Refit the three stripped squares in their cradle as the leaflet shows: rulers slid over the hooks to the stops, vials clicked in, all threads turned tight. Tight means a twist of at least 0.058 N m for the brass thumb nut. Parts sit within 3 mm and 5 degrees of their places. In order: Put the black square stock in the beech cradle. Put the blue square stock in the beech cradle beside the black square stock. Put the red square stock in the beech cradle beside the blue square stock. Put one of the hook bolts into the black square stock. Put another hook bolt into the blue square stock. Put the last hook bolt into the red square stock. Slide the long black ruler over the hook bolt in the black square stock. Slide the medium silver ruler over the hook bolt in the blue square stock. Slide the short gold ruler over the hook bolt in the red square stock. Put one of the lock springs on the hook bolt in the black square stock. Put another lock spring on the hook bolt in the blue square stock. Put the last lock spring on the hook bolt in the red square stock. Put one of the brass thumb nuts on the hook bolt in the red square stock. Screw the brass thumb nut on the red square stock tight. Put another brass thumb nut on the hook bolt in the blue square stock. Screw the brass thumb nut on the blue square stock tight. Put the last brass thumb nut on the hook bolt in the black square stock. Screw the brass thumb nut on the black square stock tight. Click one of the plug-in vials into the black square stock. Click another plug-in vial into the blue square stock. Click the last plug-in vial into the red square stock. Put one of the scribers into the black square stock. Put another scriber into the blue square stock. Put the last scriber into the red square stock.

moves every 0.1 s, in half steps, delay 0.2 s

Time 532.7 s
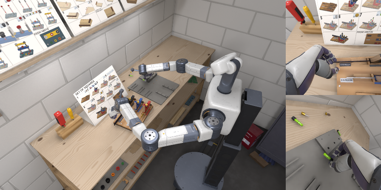C544 R507797610508600499525499597001t515536624i517558625m507545564r490543557l478541552e579737584 L454773487526591533596476490018t515469624i521436625m504437625r488436622l473434610e510723397

R592478509498456500500t502509497i501491497m500500499
R602492509498450498500t502510497i501490497
R596510510500452498500
R588526509500454498500
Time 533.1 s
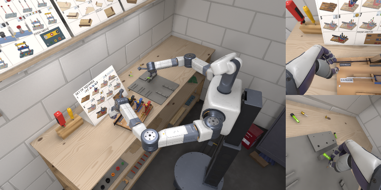C544 R522791612508600501498500600001t515536624i516558625m507545563r490543556l478542551e601733598 L455773487526591533596476490018t515469624i521436625m504437625r488436622l473434610e510723397

R568538505498464500500
R542538504498478500500
R518530501498490500500
R504516501
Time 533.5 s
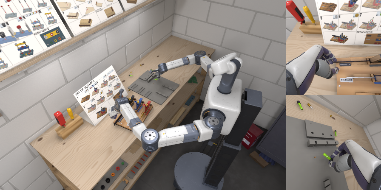C544 R536797613508600503474500596001t515536624i516558625m507545563r490543556l478542551e619732603 L455773487526591533596476490018t515469624i521436625m504437625r488436622l473434610e510723397

hold
hold
hold
hold
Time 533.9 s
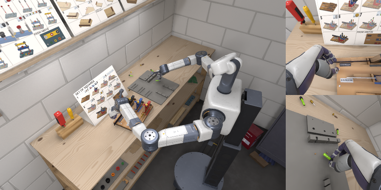C544 R536799613509600502472500596001t515536624i516558625m507545563r490543556l478542551e620733603 L454773487526591533596476490018t515469624i521436625m504437625r488436622l473434610e510723397

hold
hold
R500502502
hold
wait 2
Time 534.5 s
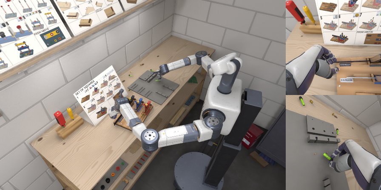C544 R537800614509600502472500596001t515536624i516558625m507545563r490543556l478542551e620733603 L455773487526591533596476490018t515469624i521436625m504437625r488436622l473434610e510723398

R502512500t503510497
R502524500e498500500
R502528500
R500520500
hold
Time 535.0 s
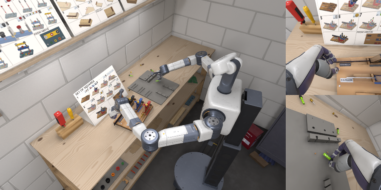C544 R537803614509600502472500596001t516536624i516558625m507545563r490543556l478542551e619733603 L455773487526591533596476490018t515469624i521436625m504437625r488436622l473434610e510723398

hold
R500506500500500500500
hold
hold
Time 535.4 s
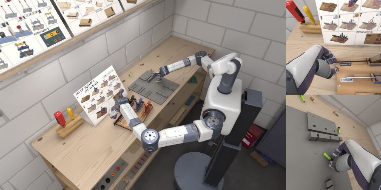C544 R537804614508600503473500596001t516536624i516558625m507545563r490543556l478542551e619734603 L455773487526591533596476490018t515469624i521436625m504437625r488436622l473434610e510723398

Rt501505498i500495498
Rt500500499i500499500
Rt500498500i500502500
Rt500497500i500505500
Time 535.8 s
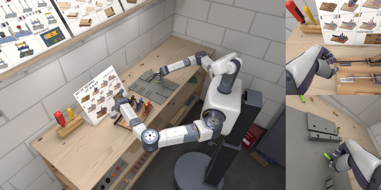C544 R537804614508600503473500596002t515534624i516558625m507545563r490543556l478542551e619734603 L455773487526591533596476490018t515469624i521436625m504437625r488436622l473434610e510723398

Rt500494500i499509500m500500502r500499502l500499501
Rt500493500i499509500m500500504r500500504l501498505
Rt500492501i499509501m500499504r500499504l500499503
Rt500494501i499507501m500499507l501499505
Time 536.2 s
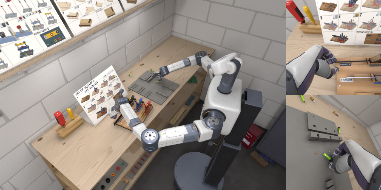C544 R537804614508600503473500596009t515530624i516564625m507545565r490542558l478541553e619734603 L455773487526591533596476490018t515469624i521436625m504437625r488436622l473434610e510723398

R502500500t500495501m500500504r500497504l501499504
R502492500t500498500m499500506r500498506l501499505
R500478500t500506499i500496499m499500503r500499504l500499502
R498458500t501512498i501490498m500499500r500501499l500500499
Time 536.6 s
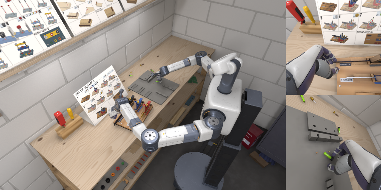C544 R537804614508600502473500596017t515525624i515570625m506544571r490540564l479539559e620733603 L455773487526591533596476490018t515469624i521436625m504437625r488436622l473434610e510723397

R500458500t501513497i502487497m500500497r500500497l501500497
R502476500t500498501i500501501m500500502r500500501l500500501
Rt499492502m500500502l500500502
Rm500500502
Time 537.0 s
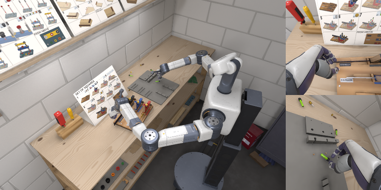C544 R537797614508600503473500596001t516536622i516560624m506543571r490540564l479539558e621731604 L455773487526591533596476490018t515469624i521436625m504437625r488436622l473434610e510723398

Rm500500501
hold
Rt500495501i499506501
Rt500485502i499519502
Rt500471501i499526501
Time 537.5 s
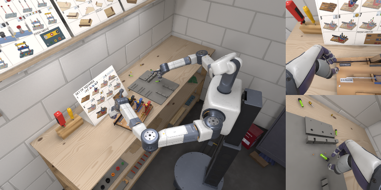C544 R537797614508600502473500596012t515527624i515566626m506543574r490540566l478539560e621731604 L454773487526591533596476490018t515469624i521436625m504437625r488436622l473434610e510723398

R500500500t500468498i500529498
Rt501478497i501520496
Rt501488497i501511497
hold
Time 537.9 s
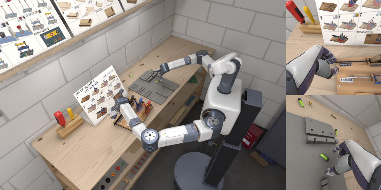C544 R537797614508600502473500596060t515495625i515598626m506543574r490540566l478539560e621731604 L454773487526591533596476490018t515469624i521436625m504437625r488436622l473434610e510723398

Ri500502500
hold
hold
R498498500500484498500t500505501i500495501
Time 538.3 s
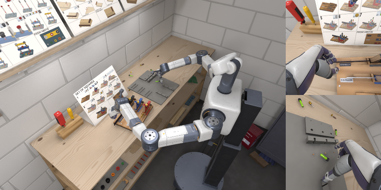C544 R537797614508600502473500596072t515488623i515606623m506543574r490540566l478539560e621731604 L455773487526591533596476490018t515469624i521436625m504437625r488436622l473434610e510723398

R498498500500466498500t500512501i500488501
R498498500503448496500t500514501i500488501
R498500500503436496500t500512497i500491498
R496500497503428494500t500511492i500491489
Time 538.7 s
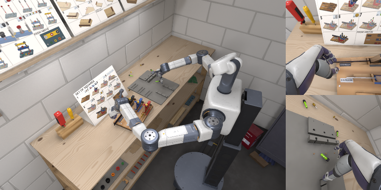C544 R537797614509600504459500591057t516497624i515594626m506543574r490540566l478539560e624730604 L454773487526591533596476490018t515469624i521436625m504437625r488436622l473434610e510723397

R498500500503428496500t500512483i500489482
R498500500505428497500t500509486i501490485e540480504
R498500500505426497500t500511491i501490493
R498500498506426499500t501510497i502490499
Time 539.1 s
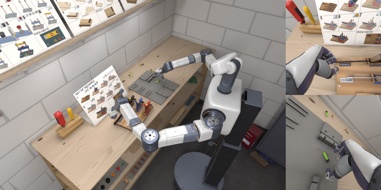C544 R536797614509599511422500563032t516513612i515579611m506543574r490540566l478539560e632728605 L454773487526591533596476490018t515469624i521436625m504437625r488436622l473434610e510723397

R500500500504428499500t501509499i501495500
R500502500506428499500t500502500i500496500
R498500500506428499500t500499500
R500502500506428501500t500499500
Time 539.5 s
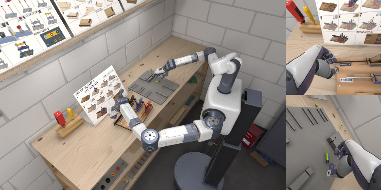C544 R536797614504598518402500519017t517525607i517570608m506543574r490540566l478539560e637726605 L455773487526591533596476490018t515469624i521436625m504437625r488436622l473434610e510723397

R500500502506428501500t500499499
R500502502506428503500t500502499i500497499m500500499r500500499l501500499
R498502500506428503500t500501499i500499499m500501500r500500501l501500500
R498502500504426503500t500503500i500497499m500500499r500500499l500500499
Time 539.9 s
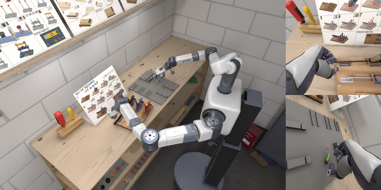C544 R535797614494597522404500471017t517523606i517568608m506543574r490540566l478539560e638726605 L455773487526591533596476490018t515469624i521436625m504437625r488436622l473434610e510723397

R498502500504426503500i500501500m500500501r500500501l500500501
R498502502503426505500e460516498
R500502502505426505500
R500502502503430507500
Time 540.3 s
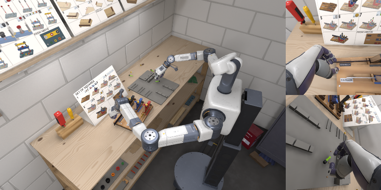C544 R534797614482597518429500430013t517526606i517566607m506543574r490540566l479539560e633729605 L455773487526591533596476490018t515469624i521436625m504437625r488436622l473434610e510723398

R500504502503434505500
R498504502501448504500
R498504502502464502500
R500502502500480500500
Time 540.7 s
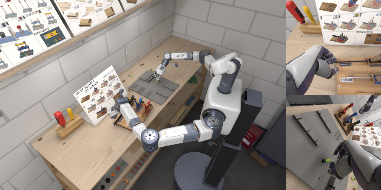C544 R534798614471595510467500405013t517527606i517567607m506543574r490540566l479539560e623732604 L455773487526591533596476490018t515469624i521436625m504437625r488436622l473434610e510723398

hold
hold
hold
R502508500501490506500
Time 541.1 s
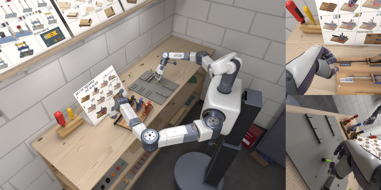C544 R534798614470595506480499402013t517527606i517567607m506543574r490540566l479539560e620733603 L455773487526591533596476490018t515469624i521436625m504437625r488436622l473434610e510723398

R504516503502480513500
R504522503501472516500
R504522503501472516500e484508497
R504522503501472515500e483510495
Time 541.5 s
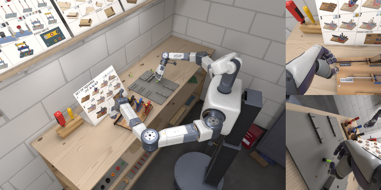C544 R534799614465593504488499401013t517527606i517567607m506543574r490540566l479539560e620735603 L455773487526591533596476490018t515469624i521436625m504437625r488436622l473434610e510723398

R502520502501472515500e479512494
R504522503501472515500
R502520502501472515500
R502518502500482510500
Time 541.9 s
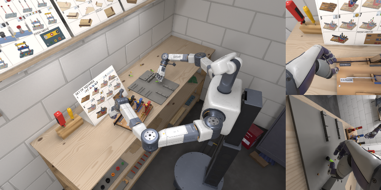C544 R534803615455589496507500400013t517527606i517567607m506543574r490540566l479539560e616737602 L455773487526591533596476490018t515469624i521436625m504437625r488436622l473434610e510723398

R500516500
R502514500
R500512502
R500508500
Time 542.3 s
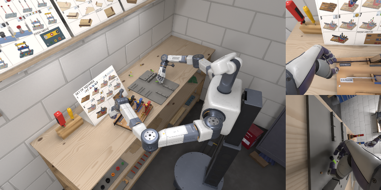C544 R534807615450586491517500402013t517527606i517567607m506543574r490540566l479539560e614740600 L454773487526591533596476490018t515469624i521436625m504437625r488436622l473434610e510723398

hold
hold
Rt501504500i500496501
hold
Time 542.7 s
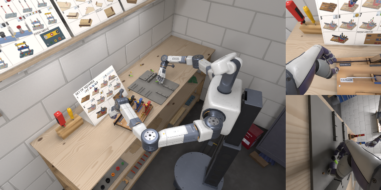C544 R534808615450586492517500402013t517527606i517567607m506543574r490540566l479539560e613740600 L455773487526591533596476490018t515469624i521436625m504437625r488436622l473434610e510723398

Rt501504500
Ri500495500
Rt500502500i501495500
Rt500502500
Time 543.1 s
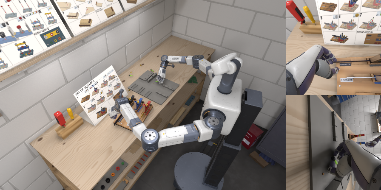C544 R534808614450586492517500402007t518531606i518563607m506543574r490540566l479539560e613740600 L455773487526591533596476490018t515469624i521436625m504437625r488436622l473434610e510723398

Rt500503500i501496500
Ri500496501
Rt500499500i500500501
Rt500500499i500499499m500500499r500500499l500500499
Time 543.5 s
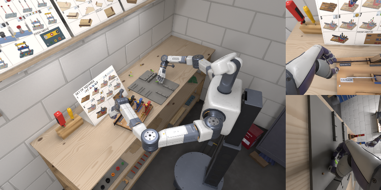C544 R534808614450586492517500402002t517534606i519559608m506543574r490540566l479539560e613740600 L455773487526591533596476490018t515469624i521436625m504437625r488436622l473434610e510723398

Rt500503498i500498498m500500497r500500497l500500497
Rl501500497
R500502502i501497500m500500497r500500497
R500496502m500500497r500500497l501501497
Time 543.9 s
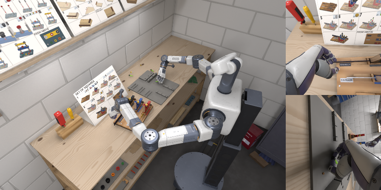C544 R534808615451586492517500402002t517534605i518558606m506543572r490540564l479539558e613740600 L454773487526591533596476490018t515469624i521436625m504437625r488436622l473434610e510723398

R500488502m500500497r500500497
R500474500i500497499m500500497r500500497l500500498
R500464500t501502500i500498499m500500497r500501498l500501498
R500472500m500501499l500501499
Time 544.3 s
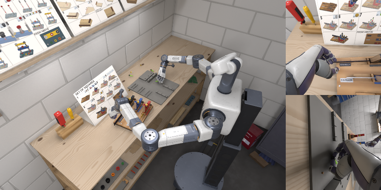C544 R534806615451587492517500402001t517534606i519558608m506543568r490540560l479540555e614739601 L454773487526591533596476490018t515469624i521436625m504437625r488436622l473434610e510723398

hold
Rt500502499m500500501r500501501l500500501
R500500500
R500500500
